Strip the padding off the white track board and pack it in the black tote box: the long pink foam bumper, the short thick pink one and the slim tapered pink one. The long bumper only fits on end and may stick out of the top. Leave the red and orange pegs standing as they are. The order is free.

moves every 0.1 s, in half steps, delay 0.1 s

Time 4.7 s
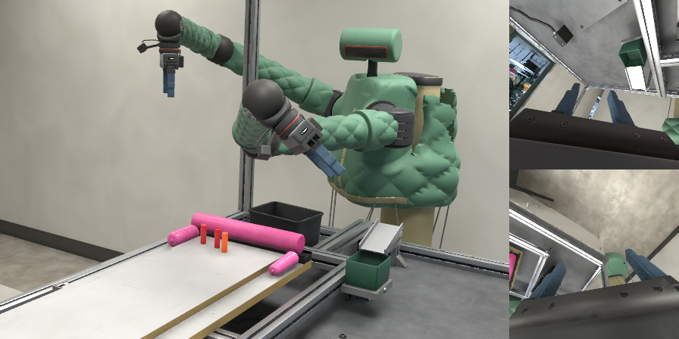C512 R435555762500600500476500597110e470520883 L548574580574567493485528595052e510575705

hold
Re496508480 L504496503e505504493
R502490503 L504490503e507502492
R502480503e496494481 L502478503e505490493
R504470503e496486480 L502468503e505478493
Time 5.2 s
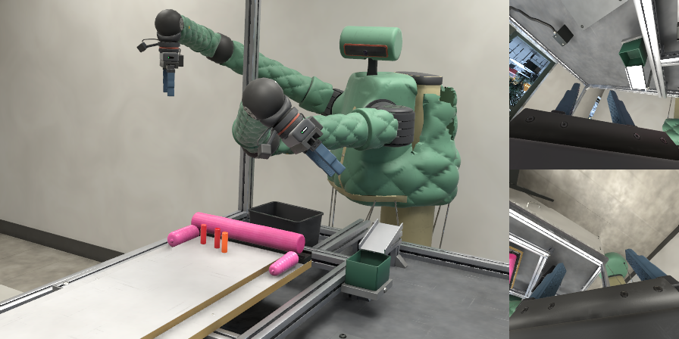C512 R435553762500600500476500597110e470517884 L548573580574567493485528595052e510574705

R504458503e497474479 L502456503e505466493
R502452503e499470478 L502450503e506462490
R502444503e501468477 L502442503e508458489
R502446503e499470478 L501446502e508462489
R502454503e497472479 L503454501e506466490
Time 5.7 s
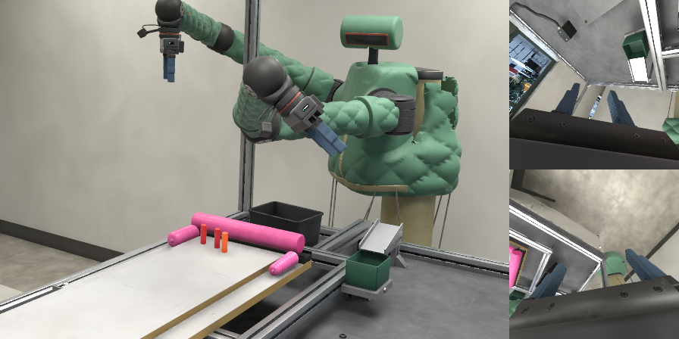C512 R435541762500600500475500597110e471506883 L547560580574567492485528595052e511562705

R502460503e496474480 L504458503499500498500e505468493
R502460503e496474480 L502458503e505466493
R502456503e497470479 L500454504e507464492
R502452503e497468479 L502452503e508462489
R504452503e497470479 L504452503e506462490
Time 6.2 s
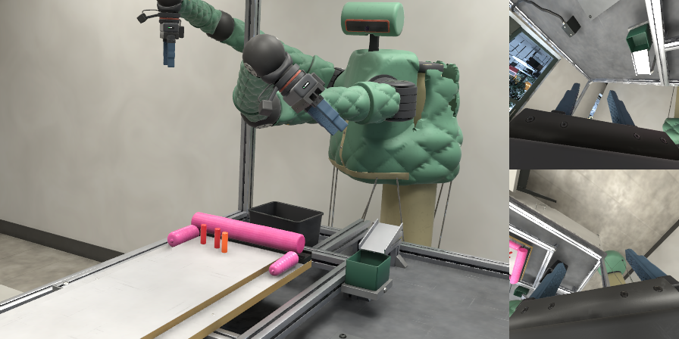C512 R435530762500600500476500597110e470495883 L547549580575566492485528595052e510551705

R504450503e499468478 L504450503e508460489
R502454503e497470479 L502452503e506462490
R502454503e497470479 L502452503e506462490
R502454503e496470477 L502452503e508460489
R502454503e496470477 L502454503e508462489
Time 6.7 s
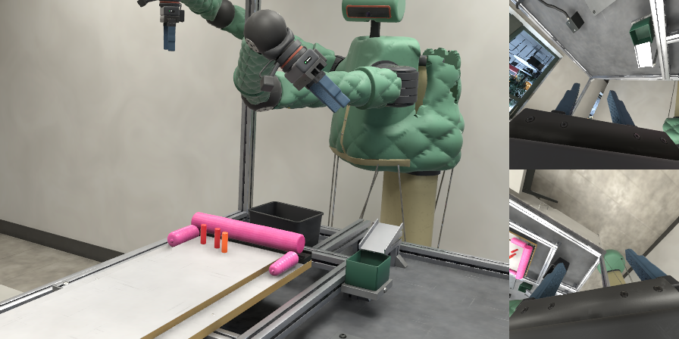C512 R435519762500600500476500597110e470485883 L547538580575566492485528595052e510541705

R502454503e497470479 L502452503e508462489
R502452503e497468479 L502450503e508460489
R503458505e497470479 L505456504e506464490
R502462503e497474479 L502462503e507468492
R504472503e495482478 L502470503e506476490
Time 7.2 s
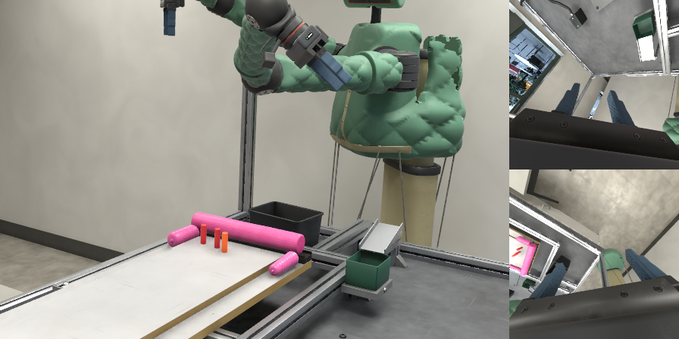C512 R435507762500600500476500597110e470471884 L548526580575566492485528595052e510527705

R504484503 L502482503
L502492503
hold
hold
hold
